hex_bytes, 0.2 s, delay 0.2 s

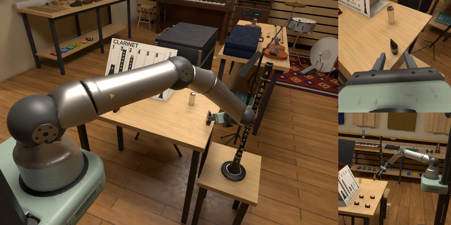R 264 644 883, -27 61 75, 94 0 34, 52. Base. Camera 1467, 4 58 81, 100 -6 0

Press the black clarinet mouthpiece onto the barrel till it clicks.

7FE7F79487FD7FD807926800800800
